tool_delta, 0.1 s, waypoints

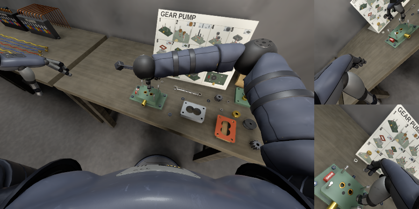R -27 419 391, 1 100 5, 22 -5 97, 63, tips 15 9 125, 24 88 125, 6 84 125, -10 40 66, -22 39 59. L -391 313 291, 0 100 0, -52 0 -86, 96, tips 15 12 123, 21 -106 124, 4 -106 125, -13 -107 122, -28 -104 102. Base. Head 1 58. Camera 1406, 0 85 52, 100 0 0

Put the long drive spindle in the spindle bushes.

R452510477501500496479t500511500i500488500m500488500r500500499l500500500 L501500499500500500500 B500500500
